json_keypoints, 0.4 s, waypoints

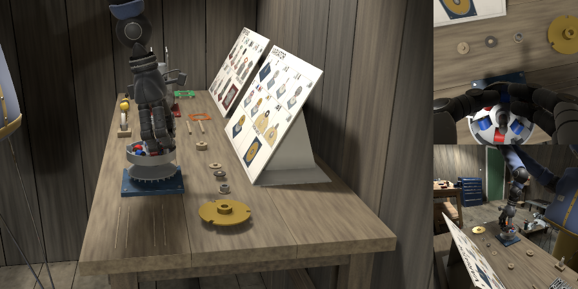R 623 -68 94, 24 -3 -97, -3 -100 2, 13, tips 0 -20 159, 15 12 159, -15 18 160. Base. Camera 827 -1050 456, -9 94 -34, 100 9 0
{"arm": {"points": [594.9, -64.3, 210.8, 623.6, -51.4, 93.9, 622.8, -84.1, 94.7], "thumb": [0.0, -20.0, 159.1], "index": [15.2, 12.3, 158.8], "middle": [-15.2, 18.1, 160.1]}, "base": [0.0, 0.0, 0.000]}

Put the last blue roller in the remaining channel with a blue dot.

{"arm": {"points": [595.3, -64.8, 225.5, 623.7, -50.9, 108.5, 622.9, -84.7, 109.2], "index": [15.2, 14.8, 159.4], "middle": [-15.2, 19.7, 160.3]}, "base": [0.0, -0.1, -0.001]}
